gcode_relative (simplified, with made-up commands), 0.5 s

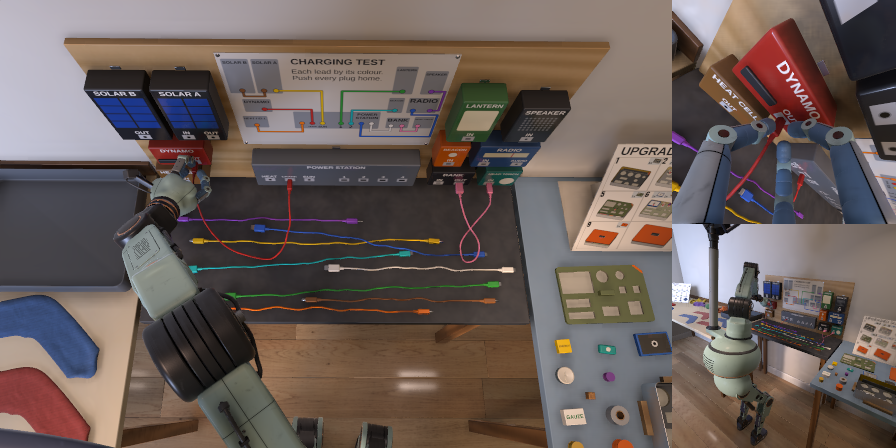R 618 391 948, 84 -2 -54, 24 -88 40, 19, tips 0 -19 146, 12 7 143, -17 10 146. Base. Camera 172 38 1877, 35 3 -94, 10 -100 1

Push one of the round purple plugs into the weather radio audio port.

G91 G1 X-64.0 Y-57.0 Z18.1 A0.1 B0.9 C-14.8 S25.6
M100 (thumb) 0.0 -1.2 0.3
M100 (index) 2.7 2.0 0.7
M100 (middle) -1.4 1.0 0.5
